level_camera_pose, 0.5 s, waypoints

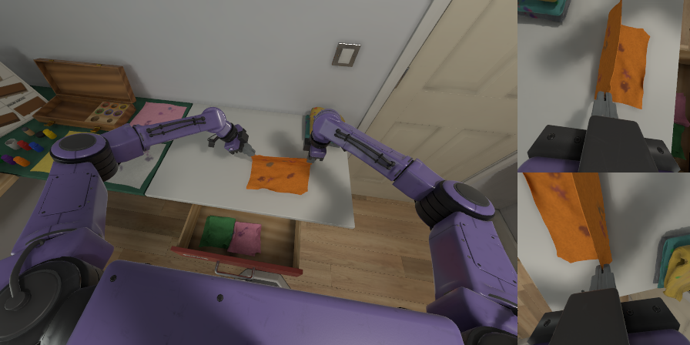R 205 607 452, 2 99 13, 13 -13 98, 2. L -32 606 485, 55 84 4, -13 13 -98, 2. Base. Head 9 57. Camera 1519, 0 84 54, 100 0 0
R551652363502599513513487598002 L492652371555584504487513402002 B500500500 E500500

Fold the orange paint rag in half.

R548664346501599511513489599004 L488665353554584503487512402005 B500500499
